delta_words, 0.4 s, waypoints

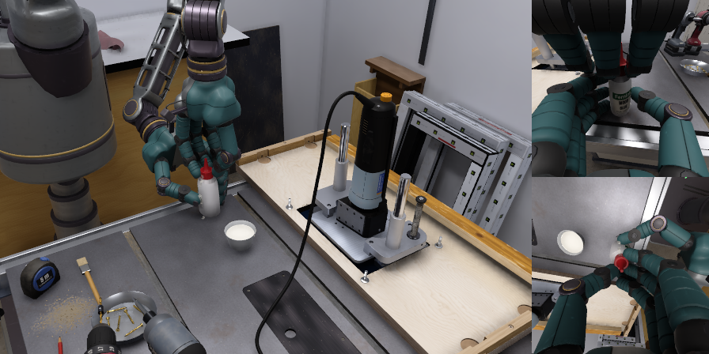R -122 677 1046, 0 100 0, -69 0 73, 8, tips 0 -17 230, 37 18 234, 0 20 234, -37 2 231. L -143 753 1042, 59 22 -78, -80 1 -60, 41, tips 0 35 230, 37 -32 235, 0 -35 235, -37 -34 235. Camera 809, 0 56 83, 100 -1 0

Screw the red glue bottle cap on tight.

R left 1 up 1 away 2 ccw 6 open 2t500499500i500501500m500502500r500502500 L right 1 away 1 ccw 1 close 15t500481494i500511497m500513496r500515495
